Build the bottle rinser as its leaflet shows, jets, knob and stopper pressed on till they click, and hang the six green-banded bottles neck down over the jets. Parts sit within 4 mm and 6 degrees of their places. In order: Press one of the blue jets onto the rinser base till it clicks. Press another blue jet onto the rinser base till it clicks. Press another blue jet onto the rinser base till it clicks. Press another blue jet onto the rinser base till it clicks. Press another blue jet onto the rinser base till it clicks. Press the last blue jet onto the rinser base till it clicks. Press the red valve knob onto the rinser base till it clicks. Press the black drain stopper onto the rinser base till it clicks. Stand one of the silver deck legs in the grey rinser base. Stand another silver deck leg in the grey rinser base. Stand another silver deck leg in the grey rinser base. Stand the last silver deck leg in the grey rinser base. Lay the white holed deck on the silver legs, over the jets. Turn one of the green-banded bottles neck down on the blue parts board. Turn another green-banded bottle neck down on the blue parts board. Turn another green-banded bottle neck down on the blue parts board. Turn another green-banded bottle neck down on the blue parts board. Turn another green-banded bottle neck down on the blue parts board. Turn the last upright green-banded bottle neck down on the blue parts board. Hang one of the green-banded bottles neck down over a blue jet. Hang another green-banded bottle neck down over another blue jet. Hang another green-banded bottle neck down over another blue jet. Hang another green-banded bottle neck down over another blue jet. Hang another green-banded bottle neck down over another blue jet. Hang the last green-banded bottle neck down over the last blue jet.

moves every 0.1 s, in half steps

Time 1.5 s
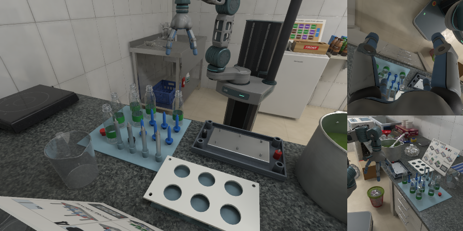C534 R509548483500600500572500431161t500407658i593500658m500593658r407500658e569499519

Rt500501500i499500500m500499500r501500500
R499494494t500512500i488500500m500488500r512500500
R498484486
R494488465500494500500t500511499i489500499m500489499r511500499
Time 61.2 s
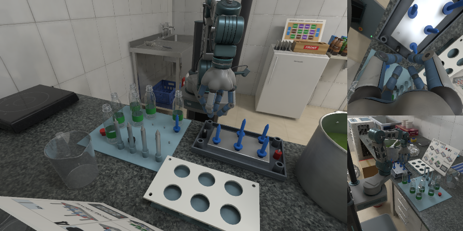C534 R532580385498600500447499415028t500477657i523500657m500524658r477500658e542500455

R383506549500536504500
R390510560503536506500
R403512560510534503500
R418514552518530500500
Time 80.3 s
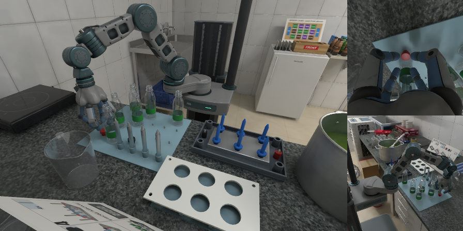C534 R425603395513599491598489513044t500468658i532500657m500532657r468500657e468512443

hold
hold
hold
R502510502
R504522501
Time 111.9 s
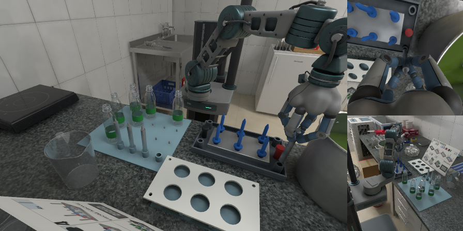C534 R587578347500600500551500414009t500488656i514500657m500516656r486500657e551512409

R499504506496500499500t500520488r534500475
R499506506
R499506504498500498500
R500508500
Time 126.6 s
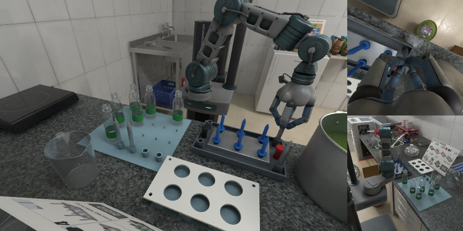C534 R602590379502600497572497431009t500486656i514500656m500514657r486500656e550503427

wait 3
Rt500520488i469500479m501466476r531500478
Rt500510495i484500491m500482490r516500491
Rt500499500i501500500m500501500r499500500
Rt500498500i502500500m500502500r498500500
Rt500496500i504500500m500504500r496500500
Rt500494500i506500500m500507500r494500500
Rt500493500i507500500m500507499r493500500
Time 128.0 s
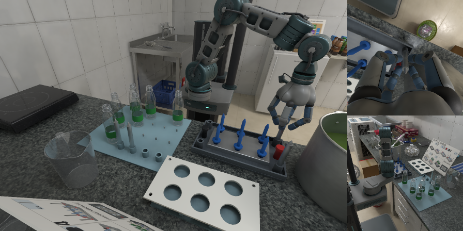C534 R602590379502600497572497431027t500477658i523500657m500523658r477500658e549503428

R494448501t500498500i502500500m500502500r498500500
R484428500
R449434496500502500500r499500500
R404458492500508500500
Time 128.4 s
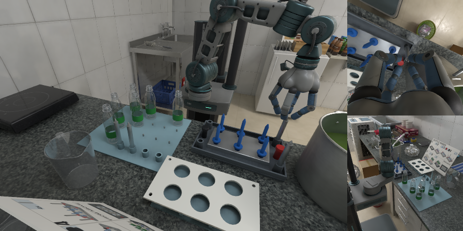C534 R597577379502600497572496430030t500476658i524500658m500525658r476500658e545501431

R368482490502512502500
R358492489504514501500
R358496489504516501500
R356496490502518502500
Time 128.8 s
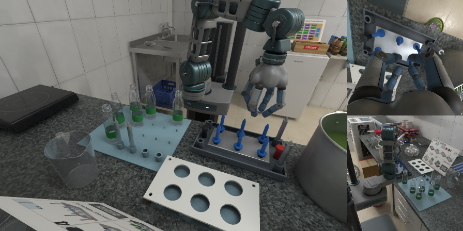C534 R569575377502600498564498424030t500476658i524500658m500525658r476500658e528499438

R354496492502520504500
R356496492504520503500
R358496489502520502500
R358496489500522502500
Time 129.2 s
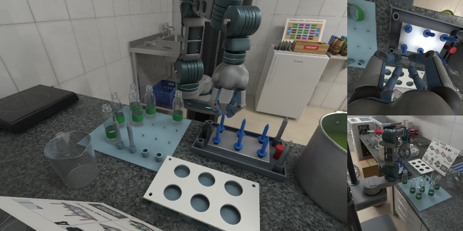C534 R538574375501600500553500415030t500476658i524500658m500525658r476500658e517499444

R356496490500522502500
R358496489500522502500
R356496490500520502500
R356496490500520500500
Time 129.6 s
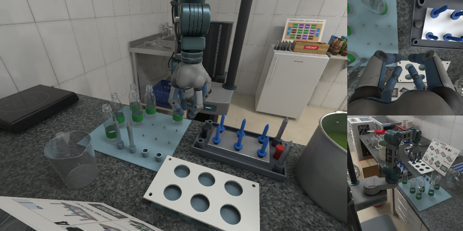C534 R508573373500600500539500408030t500476658i524500658m500525658r476500658e510499445

R358496489500518500500
R358498489500518502500
R366498490498514502500
R376498491498512502500
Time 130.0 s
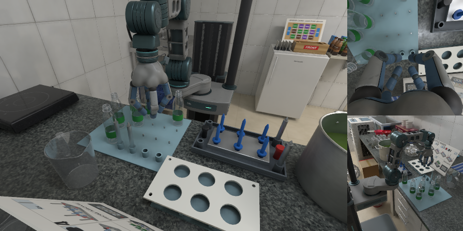C534 R479572371501600500528500404030t500476658i524500658m500525658r476500658e500501439

R398508492498508502500
R429526493500506502500
R461536495
R486534498
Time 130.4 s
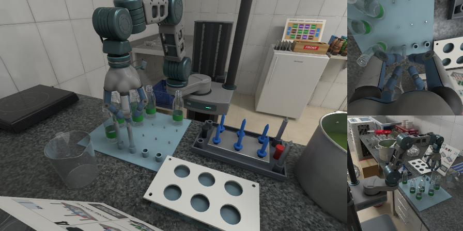C534 R462577370501600501523501403030t500476658i524500658m500525658r476500658e493504434

R498522498
R502510500
R502504500
hold
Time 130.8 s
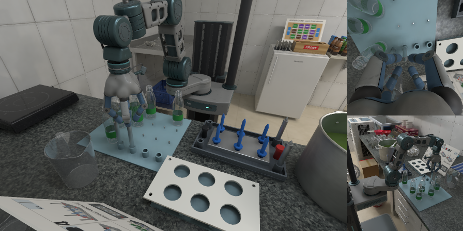C534 R462580370500600500523500403030t500476658i524500658m500525658r476500658e493504434

hold
R502514500
R502528500
R500540500
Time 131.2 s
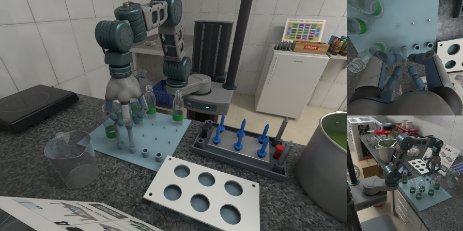C534 R462584370500600500523500403030t500476658i524500658m500525658r476500658e493505434

R500546500
R500540500
R500528500t500506500i495500500m500495500r505500500
R500514502
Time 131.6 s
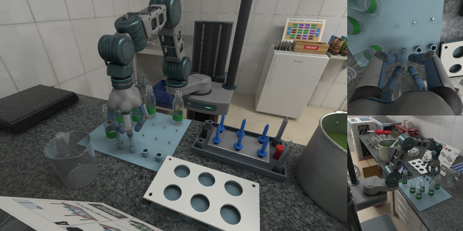C534 R462591370500600501523501403026t500478658i523500658m500523658r477500658e492506432

R500504500t500506500i495500500m500495500r506500500
Rt500506500i495500500m500495500r506500500
Rt500506500i495500500m500495500r506500500
Rt500506500i495500500m500495500r506500500
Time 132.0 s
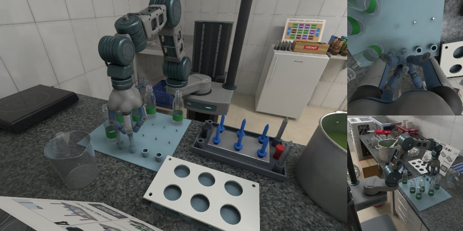C534 R462591370500600500523500403014t500485658i517500658m500518658r484500658e492506432

Rt500502500i495500500m500497500r506500500
Rt500506497i493500497m500492496r507500496
Rt500515491i480500488m500479487r521500487
Rt500523485i468500477m500467477r532500476
R500498500t500524483i466500474m500465474r535500473
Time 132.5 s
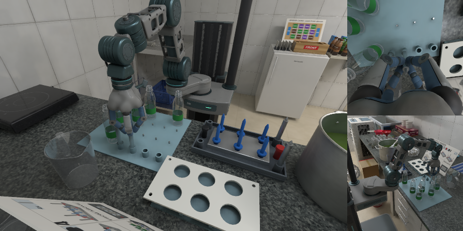C534 R462591370500600500523500403010t500487657i514500657m500516657r486500657e492506432

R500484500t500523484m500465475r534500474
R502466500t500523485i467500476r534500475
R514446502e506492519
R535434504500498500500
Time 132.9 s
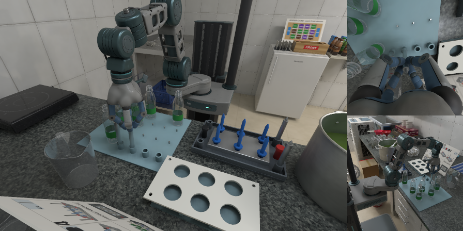C534 R463585370500600500523500403009t500488657i514500657m500516657r486500657e492505434

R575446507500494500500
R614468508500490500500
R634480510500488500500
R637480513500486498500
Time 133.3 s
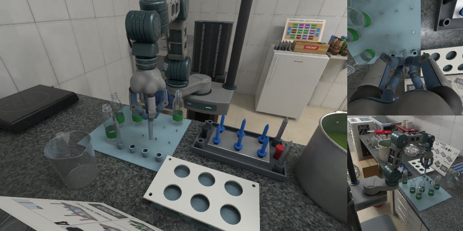C534 R484577372499600499529500404009t500488657i514500657m500516657r486500657e502501441

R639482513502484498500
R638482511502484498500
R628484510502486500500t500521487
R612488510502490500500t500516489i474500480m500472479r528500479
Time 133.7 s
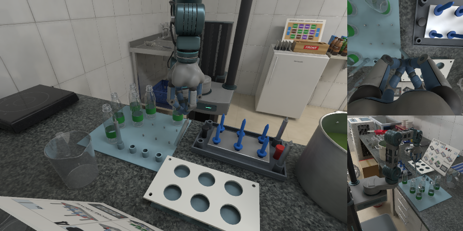C534 R512573374499600500539500408000t500493654i508500654m500510655r491500655e510499446

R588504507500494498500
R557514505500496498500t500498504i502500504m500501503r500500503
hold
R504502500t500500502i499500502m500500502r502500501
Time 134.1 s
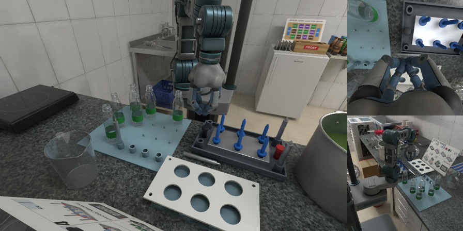C534 R525574375499600500542500409003t500490657i513500658m500512657r488500658e514499446

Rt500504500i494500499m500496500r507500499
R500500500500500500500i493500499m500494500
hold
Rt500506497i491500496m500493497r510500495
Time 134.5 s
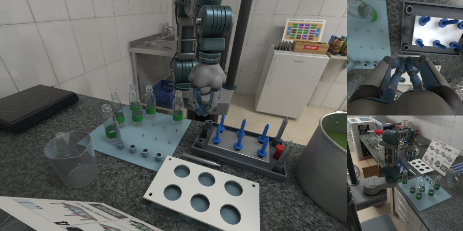C534 R525574375500600500542500409002t500490659i512500660m500511659r488500660e514499446

Rt500507497i490500495m500492496r511500495
Rm500493496
Rm500493496r511500495
R496498497500502498500t500502498i495500496m500496497r506500496
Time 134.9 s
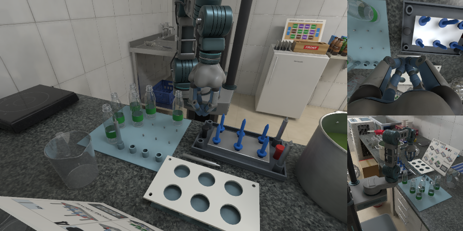C534 R525574375500600500542500409001t500491659i512500660m500510659r489500660e514499446

R491498489500502496500t500491499i506500498m500507498r495500497
R479514478494506487500t500485500i515500498m500516499r483500498
R470540467489512473500t500483499i517500498m500517499r483500498
R463558462483516462500t500487499i513500499
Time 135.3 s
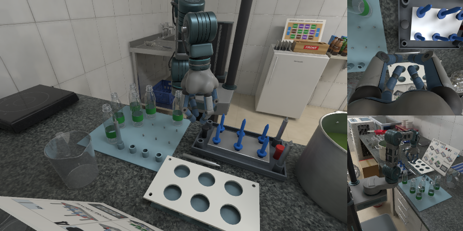C534 R520579370512599494536490407030t500476658i525500657m500525657r475500658e511499444

R461566460480518456500
R470566467484514466500i502500500r498500500
R479566478489508479500
R491554489
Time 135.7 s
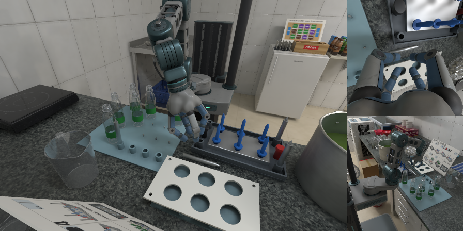C534 R515593363531594484525476406039t500471657i529500657m500528657r471500658e502501438

R496538497t500501500r501500500
R498520500
R500510500
hold
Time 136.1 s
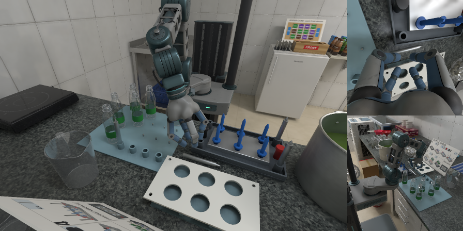C534 R515597363531594483525475406038t500472657i529500657m500528657r472500657e501502436

hold
hold
R500514500
R502528500500502500500
R502540498
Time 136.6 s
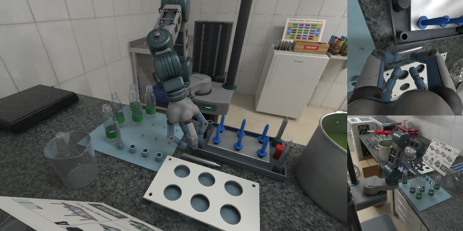C534 R515599363531594483524475406038t500472657i529500657m500528657r472500657e501502435

R502548498
R500552500
R500548500
R500538502
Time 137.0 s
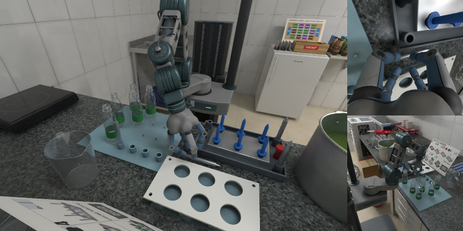C534 R515610363531594483524475406038t500472657i529500657m500529657r472500657e500505429

R500528502
R500514500
hold
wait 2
R500502500
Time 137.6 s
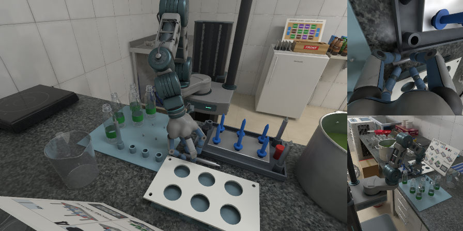C534 R515613363531594483524475406038t500472657i529500657m500529657r472500657e500505427

R500506500
R500508500
R500506500
R500506500
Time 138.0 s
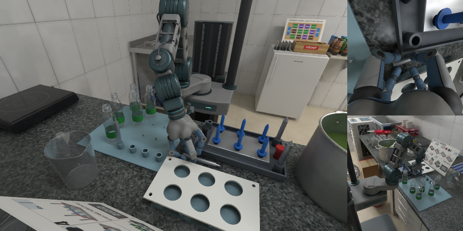C534 R515615363531594483524475406038t500472657i529500657m500529657r472500657e500506426

R500506500
R500500500r499500500
hold
Rt500499500
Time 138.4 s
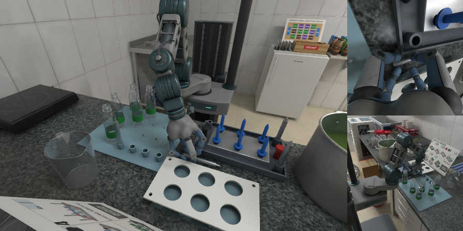C534 R515615363531594483524475406038t500472657i529500657m500529657r472500657e500506426

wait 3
Rt500500501r499500501
Rt500503500i497500500m500497500r502500500
Rt500504499i493500498m500493498r507500498
R500502500t500509496i485500494m500485494r515500494
Rt500513494i479500490m500479490r521500490
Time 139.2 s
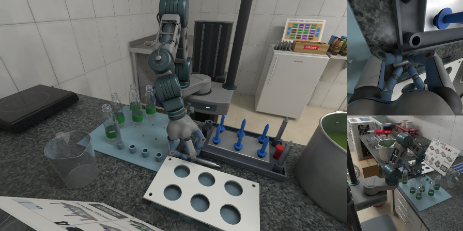C534 R515615363531594483524475406022t500478655i519500654m500519654r481500654e500506426

Ri484500492m500484492r516500492
R500502500t500502500i498500500m500498500r503500499
Rt500497502i508500505m500507505r498500502
Rt500498502i506500504m500506504r499500501
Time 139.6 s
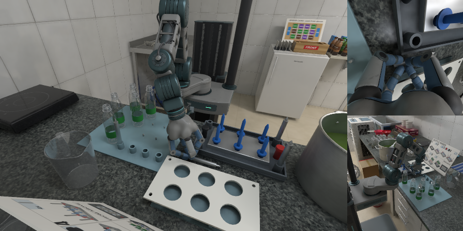C534 R515615363531594483524475406016t500480655i515500653m500514653r484500653e500506426

Rt500501500i502500501m500502501r501500500
Rt500499501i502500501m500503501r498500501
Rt500500501i501500501m500500501r500500501
hold
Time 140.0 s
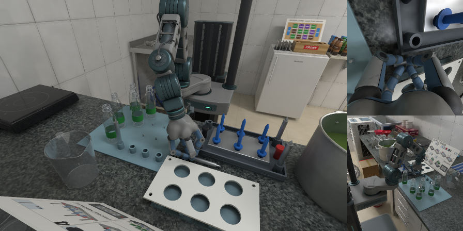C534 R515615363531594483524475406018t500480655i517500654m500517655r484500654e500506426

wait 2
Ri499500500
R500502498
R500498498
R500494500
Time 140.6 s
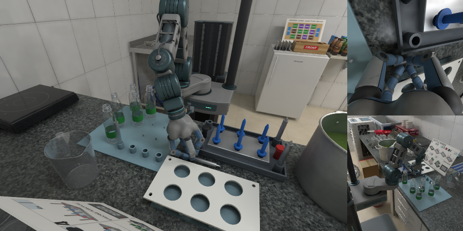C534 R515614363531594483524475406018t500480656i517500655m500516655r484500654e500506426

R500490500t500502500i498500500m500499500r502500500
R500488500t500503499m500498499
R500486500t500503499i497500499m500497499r503500499
R500486500t500501502i501500503m500501503r498500503
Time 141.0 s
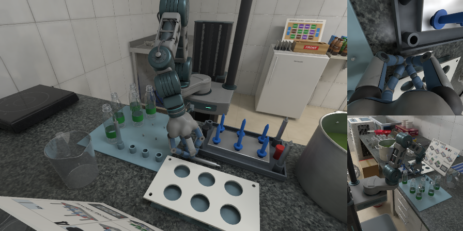C534 R515612363531594483524475406014t500482655i515500655m500515654r485500654e500505428

Ri501500503r498500503
Rt500501502r499500503
Rt500503498i496500498m500495498r504500498
Rt500504497i493500496m500493496r507500496
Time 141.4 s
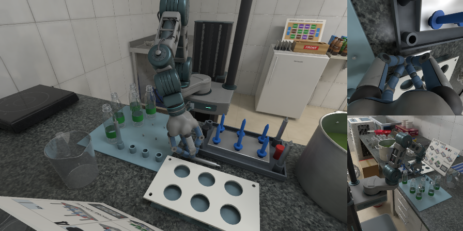C534 R515611363531594483524475406011t500484656i515500656m500514657r485500656e500505429

Rt500500499i499500498m500498498r501500498
Rt500492501i508500501m500509501r492500501
Rt500489503i513500503m500514503r487500503
Ri511500502m500512502
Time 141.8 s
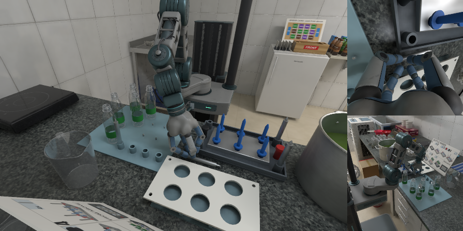C534 R515611363531594483524475406026t500477657i521500657m500522657r479500657e500505429

R500502500t500495501i507500501r493500501
R500504500t500498500
R500508500
R500510500
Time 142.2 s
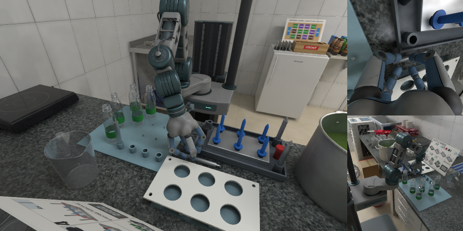C534 R515612363531594483524475406033t500474658i526500657m500526657r474500657e500505428

R500510500
R500508500
hold
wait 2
R500502500
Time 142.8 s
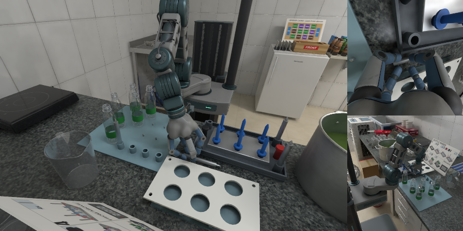C534 R515614363531594483524475406033t500474658i526500657m500526657r474500657e500506427

R500504500
R500506500
R500506502
R500508502
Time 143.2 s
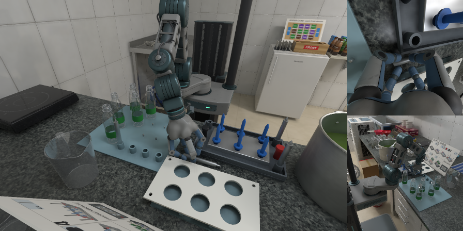C534 R515615363531594483524475406033t500474658i526500657m500526657r474500657e500506426

R500508500
R500500500
hold
hold
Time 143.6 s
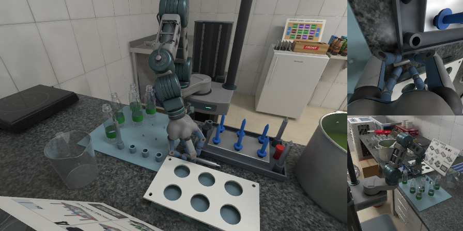C534 R515615363531594483524475406033t500475657i526500657m500526657r474500657e500506426

R500500500
Rt500499500
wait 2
R500502500
R500504500t500501500i498500500m500498500r502500500
Rt500502499i496500498m500495498r503500499
R500504498t500505498i491500496m500491496r508500497
R500504498t500506498i490500496m500490496r509500496
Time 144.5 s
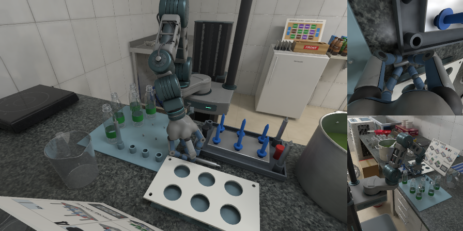C534 R515615363531594483524475406024t500477656i520500655m500520655r478500656e500506426

hold
R500502500i496500499r505500498
Rt500502500i501500501m500501501r503500499
Rr504500499
hold
Ri499500500
Ri499500500
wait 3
R500502500
R500500500
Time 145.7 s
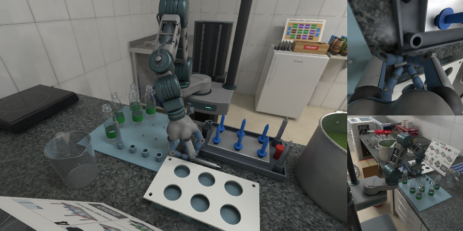C534 R515615363531594483524475406019t500479656i517500655m500517655r479500656e500506426

R500498500
R500494500
R500492500i501500500r503500499
R500490500t500501500i502500501m500501501r502500500
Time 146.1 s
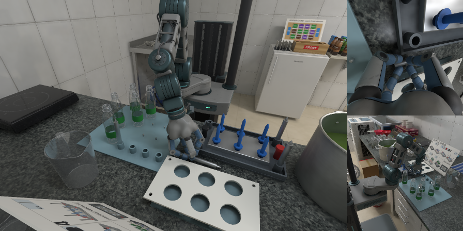C534 R515614363531594483524475406020t500478656i517500655m500517655r479500656e500506427

R500490500
R500488500
R500488500t500502499i499500500m500499500r502500499
R500490500t500502499i498500499m500498499r503500499
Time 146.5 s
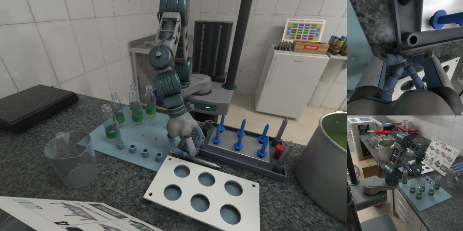C534 R515612363531594483524475406019t500480656i518500655m500518655r481500655e500505428

R500492500t500499500i503500501m500502501r498500501
Rt500501500i499500500m500499500r502500500
Rt500504499i494500498m500494498r506500498
Ri493500497m500493497r507500497
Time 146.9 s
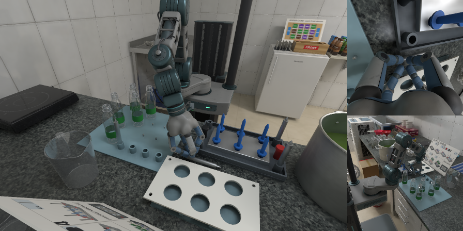C534 R515611363531594483524475406014t500483655i515500655m500515655r485500655e500505429

Rt500498502i503500502m500502502r498500502
Rt500496502i505500503m500505503r496500503
R509496495502500504500t500495502i506500503m500506503r494500503
R523490487505498509500t500495500i507500501m500507501r493500501
